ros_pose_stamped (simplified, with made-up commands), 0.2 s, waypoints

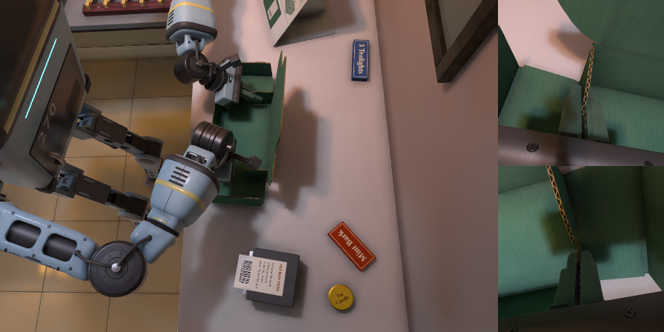R 474 -27 50, 5 0 -100, 9 -100 0, 2. L 504 198 43, 75 7 -66, 10 -99 0, 2. Base. Camera 660 -291 1005, -14 28 -95, 98 19 -9
right_pose: {position: {x: 0.4744, y: -0.0267, z: 0.0498}, orientation: {x: 0.999, y: 0.046, z: 0.025, w: 0.001}}
right_gripper: {position: 0.0021}
left_pose: {position: {x: 0.5043, y: 0.1980, z: 0.0433}, orientation: {x: -0.909, y: -0.047, z: -0.413, w: 0.020}}
left_gripper: {position: 0.0024}
base: {forward: 0.0000, left: 0.0000, turn_left: 0.000}

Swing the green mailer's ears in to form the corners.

right_pose: {position: {x: 0.4775, y: -0.0260, z: 0.0418}, orientation: {x: 0.999, y: 0.046, z: -0.019, w: 0.007}}
right_gripper: {position: 0.0025}
left_pose: {position: {x: 0.5003, y: 0.1987, z: 0.0303}, orientation: {x: -0.923, y: -0.051, z: -0.382, w: 0.021}}
left_gripper: {position: 0.0031}
